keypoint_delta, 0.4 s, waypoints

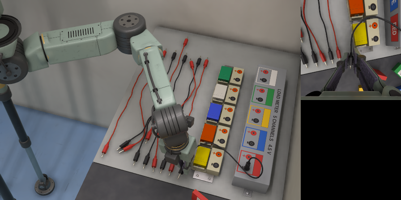R 87 1031 624, 19 98 12, 88 -11 -46, 12. Base. Camera 1084, -1 77 64, 100 1 0

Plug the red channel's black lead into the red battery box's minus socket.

R478462534590473506570464497 B500500500
